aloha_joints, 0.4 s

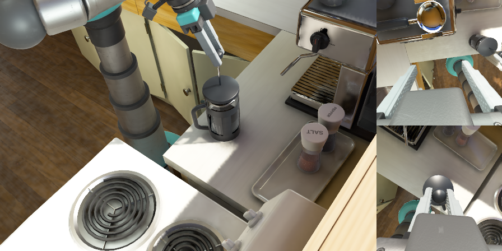R joints 101 27 -97 112 -98 73 -123, 411 14 259, 29 17 -94, 51 -86 0, 24. L joints 134 35 -125 70 125 -97 26, 460 232 431, 0 0 -100, 0 -100 0, 80. Torso joints 404. Camera 848 -451 815, -50 39 -77, 73 67 -13
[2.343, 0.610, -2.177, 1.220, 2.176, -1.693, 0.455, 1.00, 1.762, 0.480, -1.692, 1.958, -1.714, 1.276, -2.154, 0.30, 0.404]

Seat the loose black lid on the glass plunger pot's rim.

[2.343, 0.610, -2.177, 1.221, 2.176, -1.693, 0.456, 1.00, 1.744, 0.481, -1.704, 1.962, -1.739, 1.263, -2.147, 0.00, 0.404]
